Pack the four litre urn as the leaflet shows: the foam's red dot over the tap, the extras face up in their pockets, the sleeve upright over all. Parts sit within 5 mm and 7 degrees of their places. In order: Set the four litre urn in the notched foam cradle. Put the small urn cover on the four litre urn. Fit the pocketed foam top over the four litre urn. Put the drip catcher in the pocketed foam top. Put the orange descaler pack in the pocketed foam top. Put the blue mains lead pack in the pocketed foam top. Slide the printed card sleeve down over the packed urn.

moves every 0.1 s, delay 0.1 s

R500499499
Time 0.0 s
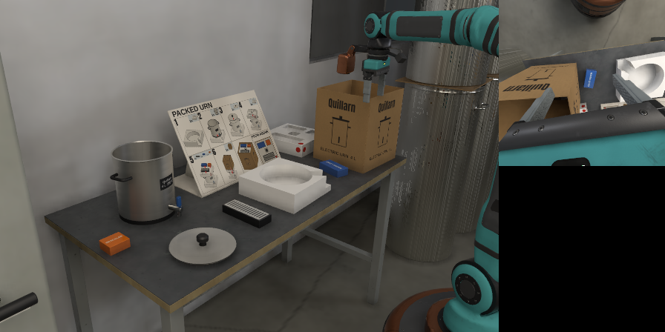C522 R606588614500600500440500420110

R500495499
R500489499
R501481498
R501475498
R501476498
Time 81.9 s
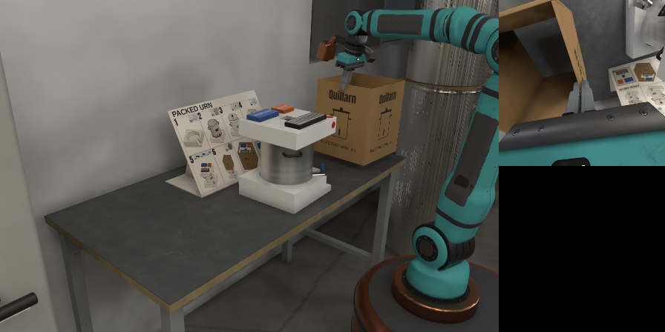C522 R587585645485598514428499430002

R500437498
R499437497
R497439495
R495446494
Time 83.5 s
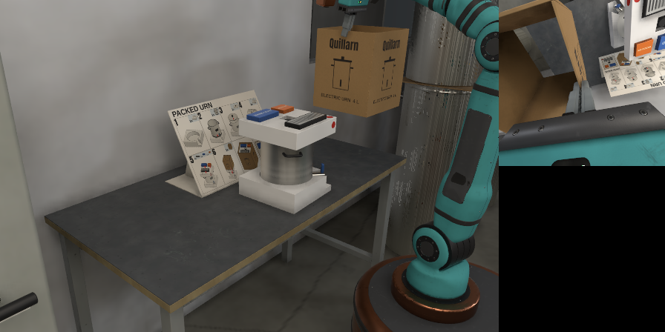C522 R583539641486598514429500429002

R476460471
R467465461501498500500
R462473455
R458482452500498500500
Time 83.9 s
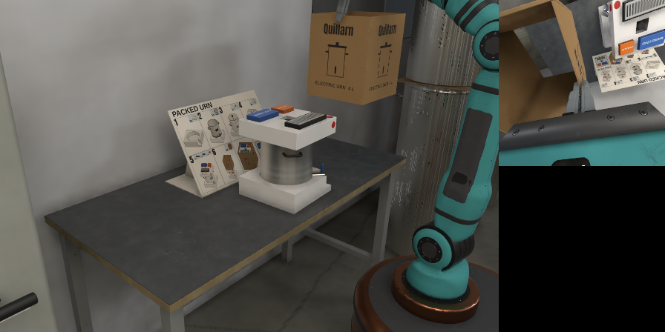C522 R576527633486598515430501429002

R456488451500498500500
R456492449500497500500
R456495449
R456496449500498501500
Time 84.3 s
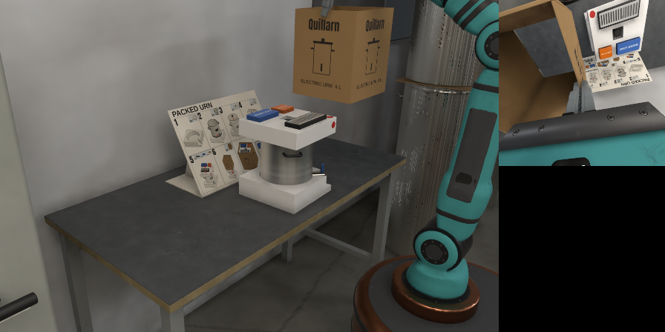C522 R561522617486598515432501427002

R455496449500498501500
R455496450
R456496449500498500500
R456496449499498500500
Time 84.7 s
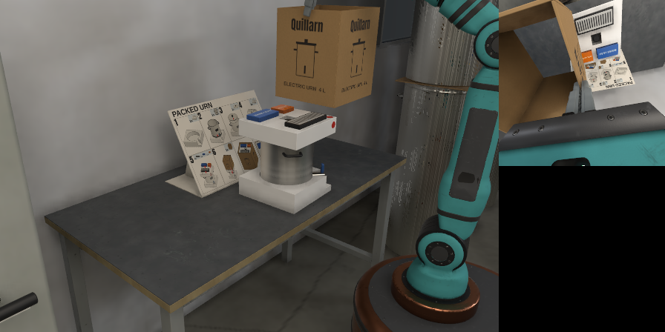C522 R544521597485598515433501426002

R456496449499497500500
R456498450
R457499451500498500500
R461501455
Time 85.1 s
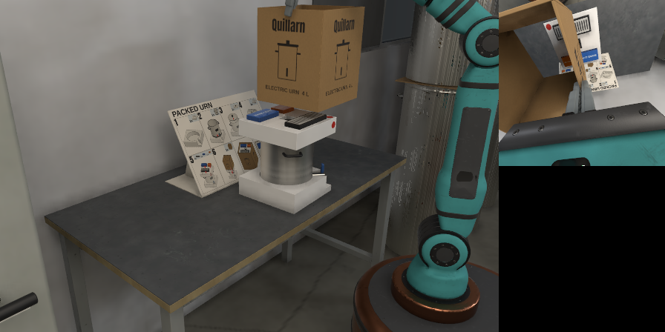C522 R529520580485598514435501424002

R466502460
R472505467500499500500
R478507474
R486510484
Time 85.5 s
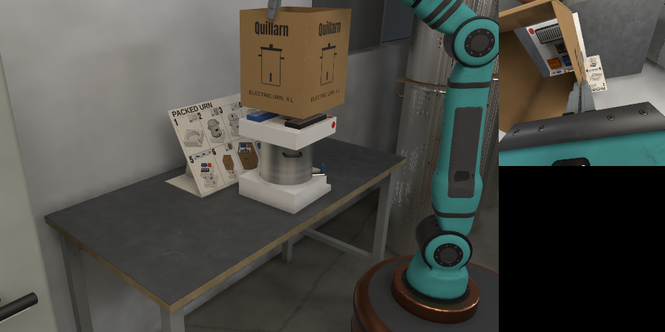C522 R517521566485598514436501423002

R493510492
R499506497
hold
hold
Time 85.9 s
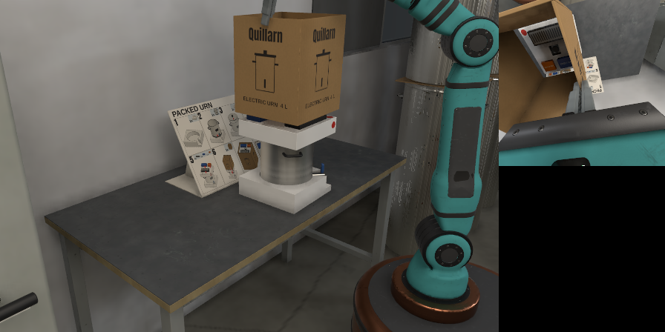C522 R514525563485598514436501423002

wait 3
R503498501
R503498502
hold
hold
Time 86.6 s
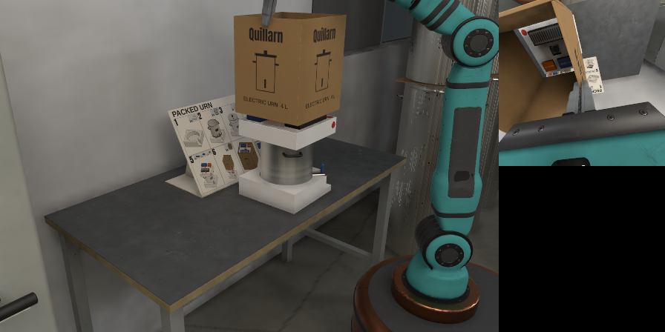C522 R514525563485598514436501423002

R502499500
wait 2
R502499501
R502501501500501501500
R502506501
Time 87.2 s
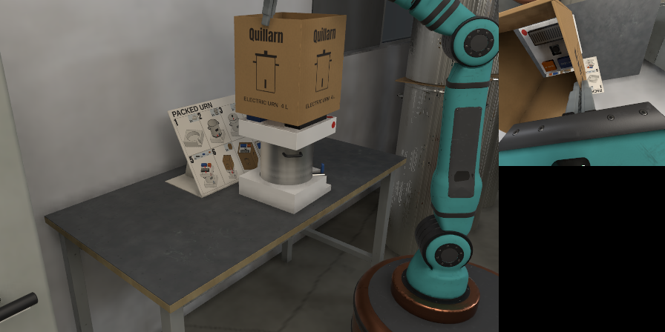C522 R514525563485598514436501423002

R502512501
R502516500
R502518500
R502519500
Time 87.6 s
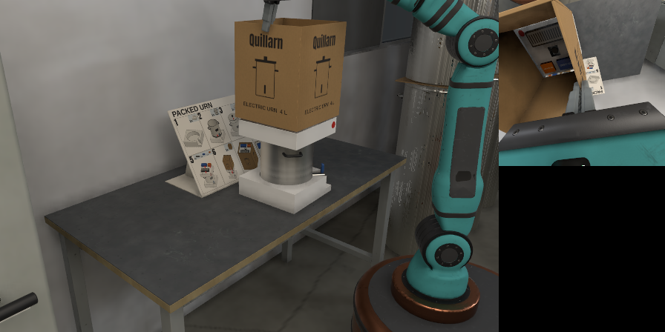C522 R514530564484598514435500424002

R502522500
R502530500
R502539500
R502547500
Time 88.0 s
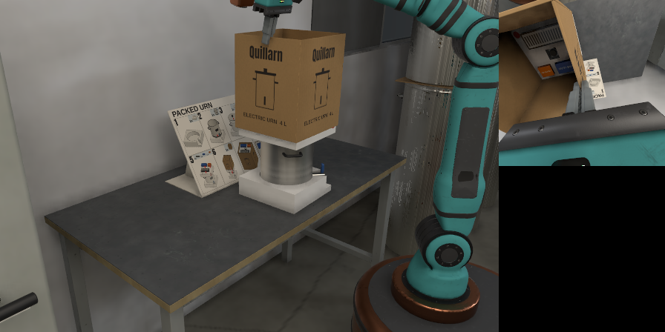C522 R514539563484598514436500424002

R502551500
R502551499
R502550499500499499500
R502545499
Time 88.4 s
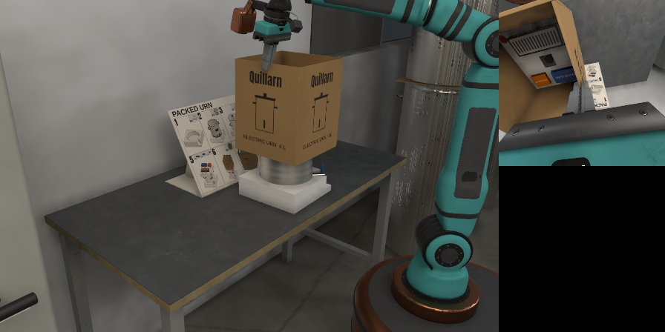C522 R514557563484598514436500424002

R503539500
R502531500501500500500
R502525500
R501518500
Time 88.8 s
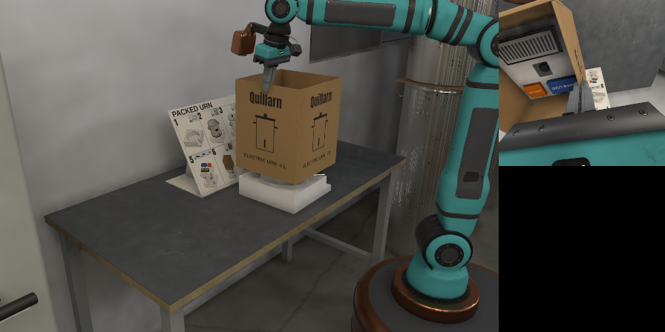C522 R514570563484598513436500423002

R502512500
R501506500
hold
hold
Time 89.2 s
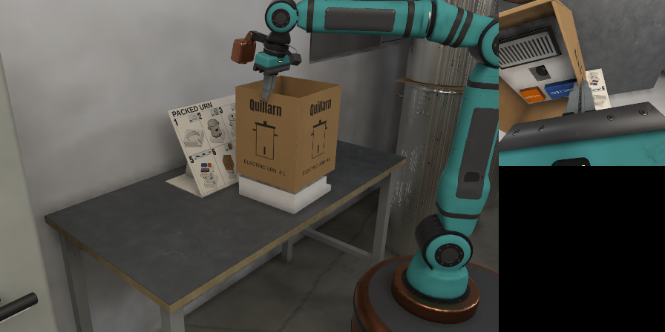C522 R514575563484598514436500423002

hold
R502500499
R502502499500500499500
R502505499
R501509500
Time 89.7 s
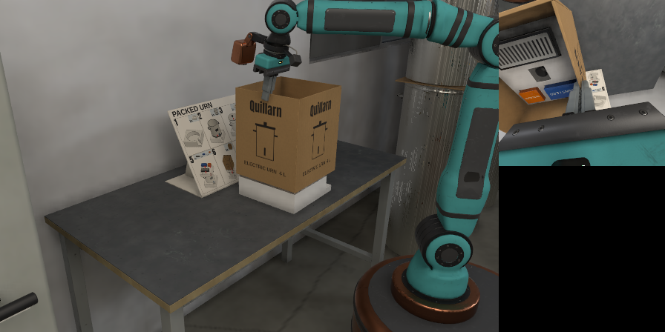C522 R514576563485598513436500423002

R501513500
R502516500
R502519500
R502521500
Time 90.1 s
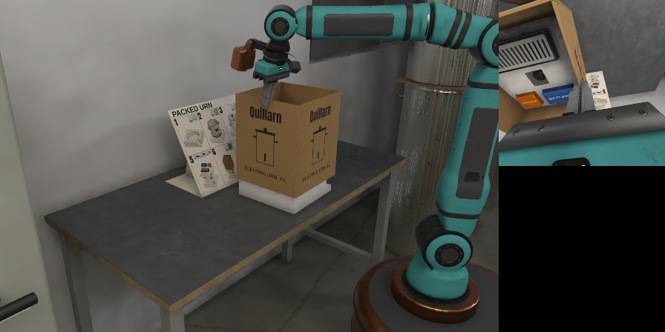C522 R514581563485598513436501423002

R501522500
R501522500
R501520500
R502517500
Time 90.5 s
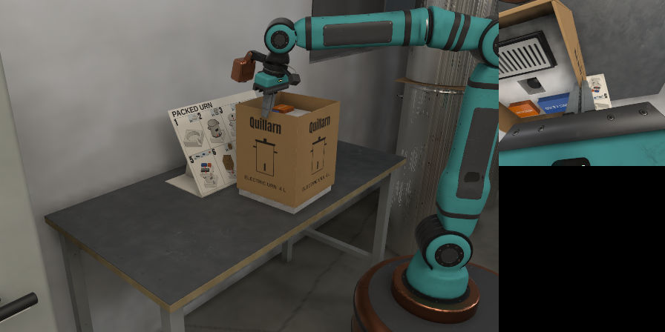C522 R514590563485598513436501423002

R502513500
R502508500
R501504500
hold
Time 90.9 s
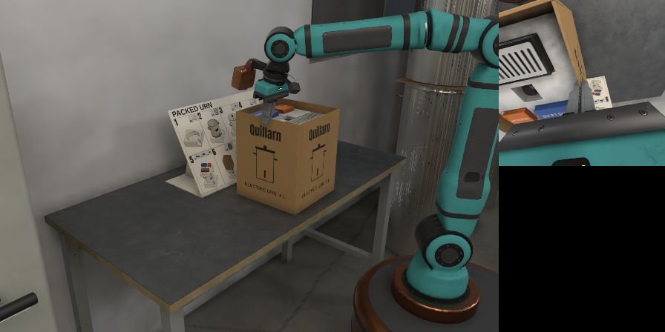C522 R515595563485598513436501423002

hold
R501499500500499500514
R502498501500499500513
hold
R502498500
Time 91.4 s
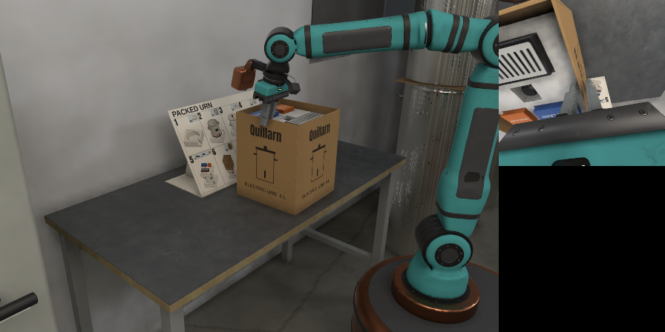C522 R514595563485598513437501423016

hold
hold
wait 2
R501493500
R502486501
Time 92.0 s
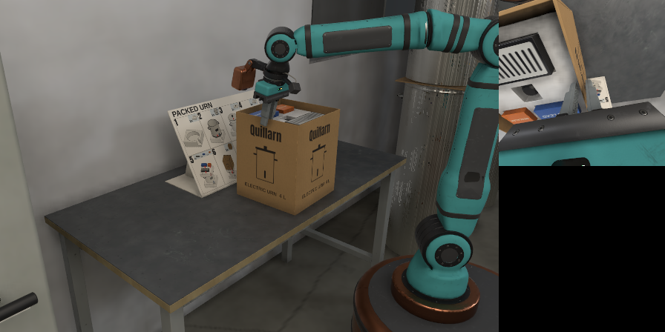C522 R515594563485598513437501422015

R502477501
R502469500
R501458500
R500449499
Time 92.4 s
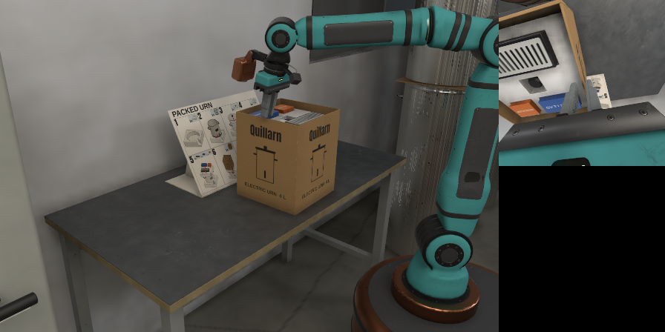C522 R515586563485598513437501422015

R497446495
R494449490500500500540
R490462485500500500540
R487475482500500500540
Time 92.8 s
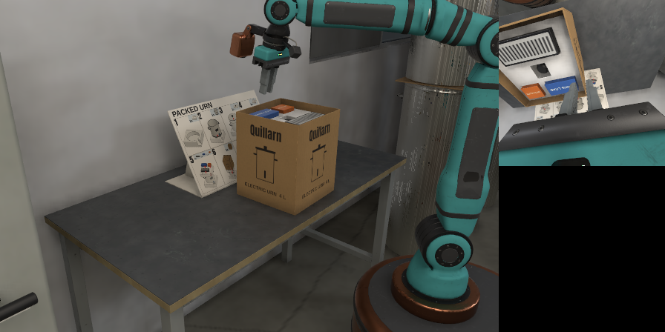C522 R513569561485598513437501422028

R488487482500500500540
R491494485500501500540
R496497491500500500532
hold
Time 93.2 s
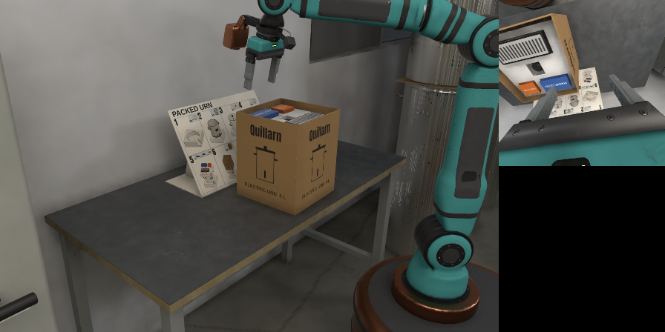C522 R509564555485598514437501423107

hold
hold
hold
hold
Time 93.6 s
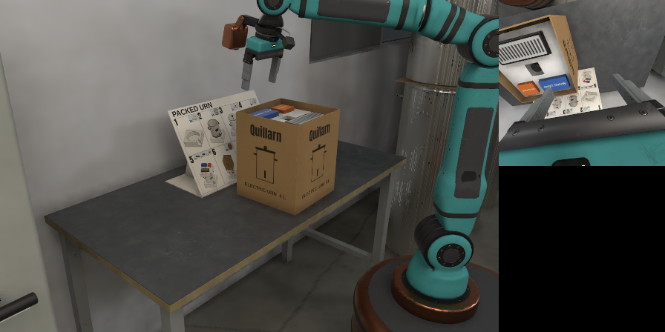C522 R509564555485598513437501422110

hold
hold
hold
hold
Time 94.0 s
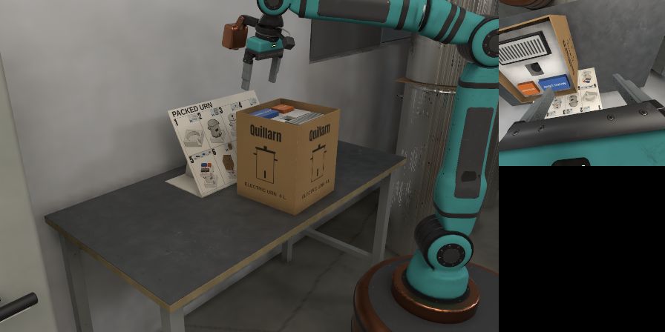C522 R509564555485598513437501422110

done
